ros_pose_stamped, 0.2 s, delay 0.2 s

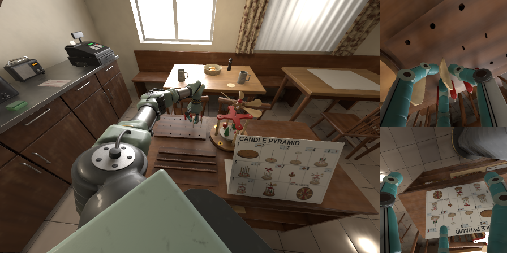R 403 -204 391, 0 0 -100, 0 100 0, 142, tips 0 -82 147, 71 41 147, -71 41 147. L 534 526 88, -4 5 -100, -68 73 6, 20, tips 0 18 146, 16 -9 146, -16 -9 146. Base. Head 48 44. Camera 82 62 668, 48 53 -70, 74 -67 0
right_pose: {position: {x: 0.4026, y: -0.2044, z: 0.3908}, orientation: {x: 0.000, y: -1.000, z: 0.000, w: 0.001}}
right_gripper: {position: 0.1421}
right_thumb: {thumb_x: 0.0000, thumb_y: -0.0818, thumb_z: 0.1467}
right_index: {index_x: 0.0707, index_y: 0.0408, index_z: 0.1467}
right_middle: {middle_x: -0.0707, middle_y: 0.0408, middle_z: 0.1467}
left_pose: {position: {x: 0.5338, y: 0.5259, z: 0.0878}, orientation: {x: 0.367, y: -0.930, z: -0.029, w: 0.012}}
left_gripper: {position: 0.0199}
left_thumb: {thumb_x: 0.0000, thumb_y: 0.0178, thumb_z: 0.1465}
left_index: {index_x: 0.0157, index_y: -0.0089, index_z: 0.1464}
left_middle: {middle_x: -0.0155, middle_y: -0.0090, middle_z: 0.1461}
base: {forward: 0.0000, left: 0.0000, turn_left: 0.000}
head: {pan: 0.834, tilt: 0.775}

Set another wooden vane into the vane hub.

right_pose: {position: {x: 0.4026, y: -0.2045, z: 0.3908}, orientation: {x: 0.000, y: -1.000, z: 0.000, w: 0.002}}
left_pose: {position: {x: 0.5332, y: 0.5264, z: 0.0866}, orientation: {x: 0.367, y: -0.930, z: -0.029, w: 0.011}}
left_gripper: {position: 0.0119}
left_thumb: {thumb_x: 0.0000, thumb_y: 0.0128, thumb_z: 0.1465}
left_index: {index_x: 0.0117, index_y: -0.0069, index_z: 0.1464}
left_middle: {middle_x: -0.0125, middle_y: -0.0070, middle_z: 0.1461}
base: {forward: 0.0001, left: -0.0001, turn_left: 0.000}
